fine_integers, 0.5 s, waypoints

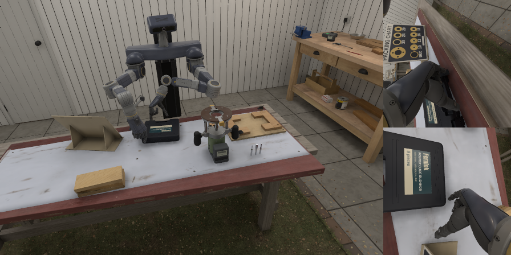R 611 -199 60, -34 -34 -88, 57 67 -48, 65, tips 15 -8 124, 15 101 125, 7 43 74, -10 40 66, -22 39 60. L 405 -85 43, 36 18 -92, -11 98 15, 66, tips 15 8 124, 15 -102 125, 6 -44 74, -10 -41 66, -21 -40 59. Base. Camera 1681 13 774, -83 7 -55, 12 99 -6
61053,-19940,6047,-9944,-26757,6613,6509,1468,-794,12426,1522,10079,12474,661,4350,7372,-974,3986,6577,-2166,3887,5993,40544,-8531,4280,-1148,27529,2317,6564,1489,797,12407,1501,-10175,12501,632,-4358,7427,-1005,-4070,6633,-2116,-3953,5919,0,0,0

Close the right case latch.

59662,-19779,4577,-9786,-26546,6622,6489,1459,-791,12448,1593,10110,12490,662,4351,7382,-974,3969,6607,-2151,3888,6004,41778,-8595,2183,-1188,27231,2258,6607,1556,771,12373,1503,-10162,12512,632,-4375,7369,-1009,-4071,6647,-2084,-3956,5919,11,-20,1
